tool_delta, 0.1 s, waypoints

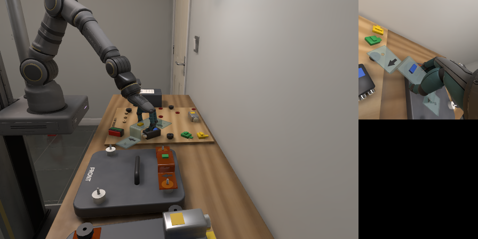R -96 320 657, 0 100 1, 84 1 -55, 19, tips 13 22 103, 17 58 104, 3 50 104. Base. Camera 424, 2 40 92, 100 -5 0

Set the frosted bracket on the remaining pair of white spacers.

R462501492500499482485t501515496i500490497m500495498 B501499500
